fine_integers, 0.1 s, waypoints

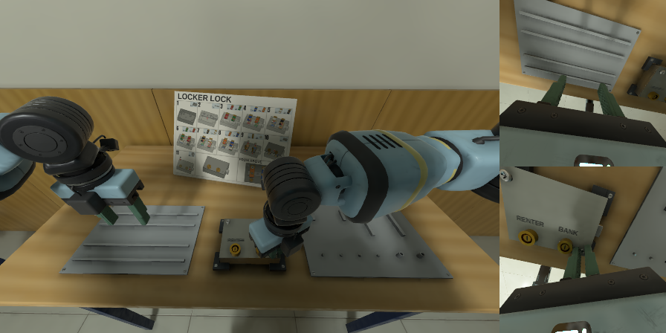R 377 -58 50, 1 0 -100, 47 -88 1, 9. L 411 261 125, 0 0 -100, 0 -100 0, 60. Base. Head 0 40. Camera 210 0 438, 77 0 -64, 0 -100 0
37714,-5792,5026,30420,7644,88,946,41092,26098,12499,31407,7,-37,5989,0,0,0,10,6989

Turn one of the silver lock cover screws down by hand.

37726,-5798,4859,31254,-3163,116,0,41126,26123,12462,31408,-144,88,5989,32,48,-3,92,7056
